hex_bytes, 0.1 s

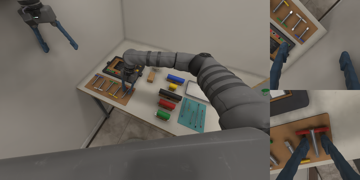R -57 590 387, -13 97 -22, 85 0 -52, 29. L -367 295 447, 0 100 0, -99 0 -17, 124. Camera 614, 0 83 55, 100 0 0

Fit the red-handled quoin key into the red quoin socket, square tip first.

7FF808812800800800C37800800800800800800000
